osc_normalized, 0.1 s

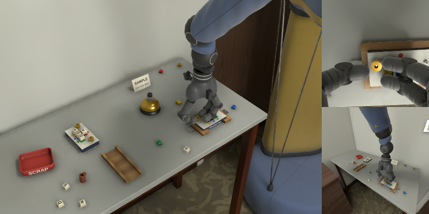R 302 -610 27, -1 0 -100, -44 90 0, 18, tips 0 -21 159, 15 20 160, -15 19 160. Camera 1293 -825 919, -77 7 -64, 9 100 0

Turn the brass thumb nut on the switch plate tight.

[-0.006, 0.006, 0.000, -0.002, 0.000, 0.275, 0.77, 0.000, 0.000, 0.000, 0.000, 0.000, 0.000, 0.000, 0.000, 0.000]
